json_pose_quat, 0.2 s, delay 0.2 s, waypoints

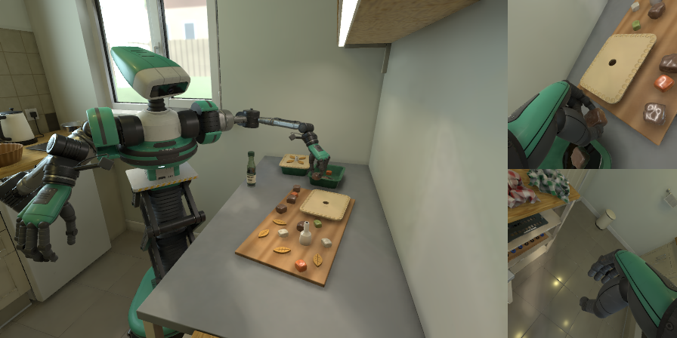R 520 -349 176, 0 -1 -100, 78 -63 0, 40, tips 15 19 124, 21 74 125, 4 74 126, -12 75 122, -27 77 109. L 376 596 87, 0 -1 -100, -100 0 0, 15, tips 15 -26 124, 15 -68 125, 6 -45 65, -10 -42 58, -22 -41 53. Base. Camera 1139 -245 540, -78 51 -36, 55 84 0
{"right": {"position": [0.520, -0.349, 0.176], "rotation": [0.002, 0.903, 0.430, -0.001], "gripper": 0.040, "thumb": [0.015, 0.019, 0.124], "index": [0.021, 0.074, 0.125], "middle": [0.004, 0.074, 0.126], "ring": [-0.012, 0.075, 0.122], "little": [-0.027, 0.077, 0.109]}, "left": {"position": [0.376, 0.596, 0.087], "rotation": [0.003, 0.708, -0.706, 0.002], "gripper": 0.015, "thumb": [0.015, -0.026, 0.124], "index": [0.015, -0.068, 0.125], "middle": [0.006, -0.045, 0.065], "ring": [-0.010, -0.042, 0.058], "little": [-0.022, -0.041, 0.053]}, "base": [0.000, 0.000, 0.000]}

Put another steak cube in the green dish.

{"right": {"position": [0.520, -0.349, 0.177], "rotation": [0.003, 0.903, 0.430, -0.001], "index": [0.021, 0.074, 0.126], "ring": [-0.012, 0.075, 0.121], "little": [-0.028, 0.077, 0.109]}, "left": {"position": [0.356, 0.644, 0.087], "rotation": [0.000, 0.758, -0.652, 0.000], "gripper": 0.000, "thumb": [0.017, -0.033, 0.123], "index": [0.016, -0.062, 0.124], "little": [-0.021, -0.041, 0.052]}, "base": [0.000, 0.000, -0.001]}
